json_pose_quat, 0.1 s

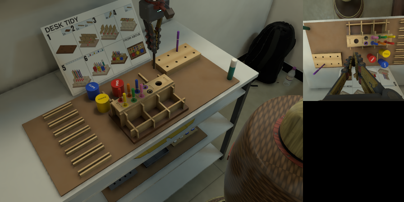R 592 -177 1023, 0 0 -100, 37 93 0, 7. Base. Camera 182 521 1604, 35 -58 -74, -86 -51 -1
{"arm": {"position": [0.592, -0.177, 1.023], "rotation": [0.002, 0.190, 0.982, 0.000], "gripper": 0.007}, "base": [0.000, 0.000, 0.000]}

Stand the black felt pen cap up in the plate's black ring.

{"arm": {"position": [0.572, -0.130, 1.028], "rotation": [-0.002, 0.189, 0.982, 0.003], "gripper": 0.000}}
